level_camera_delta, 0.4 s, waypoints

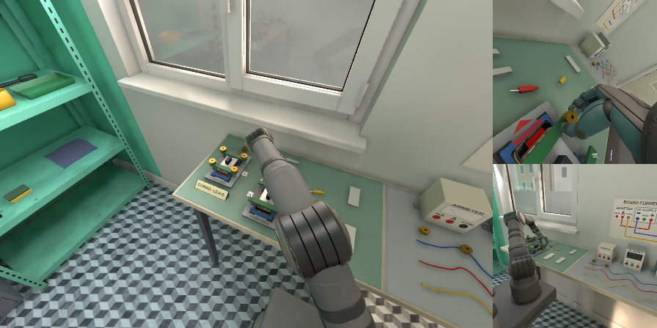R 140 533 409, 0 100 1, 96 1 -28, 24, tips 14 21 105, 18 57 106, 3 57 105. Base. Head 26 45. Camera 592, 0 71 70, 100 0 0

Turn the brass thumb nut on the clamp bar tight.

R499500499500384499507t499497500i500503499m500505500 B500500500 E499500
